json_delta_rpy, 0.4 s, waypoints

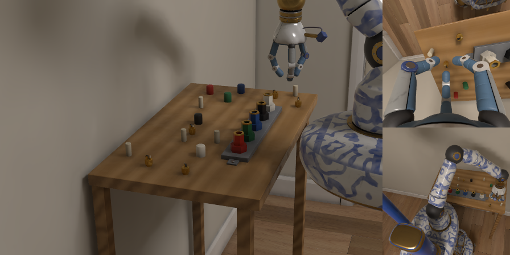R 347 -354 81, 1 -4 -100, 65 76 -2, 30, tips 0 -23 147, 20 11 146, -20 11 147. Base. Camera -12 1306 625, 34 -86 -38, -93 -35 -3

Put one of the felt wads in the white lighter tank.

{"arm": {"position": {"x": -11.4, "y": -42.7, "z": -22.3}, "rotation": {"roll": -1.0, "pitch": -0.3, "yaw": -14.4}, "grip": 0.22, "thumb": {"thumb_x": 0.0, "thumb_y": -0.2, "thumb_z": -0.4}, "index": {"index_x": 0.3, "index_y": 0.1, "index_z": 0.1}, "middle": {"middle_x": -0.3, "middle_y": 0.5, "middle_z": 0.3}}, "base": {"forward": 0.0, "left": 0.1, "turn_left": 0.0}}
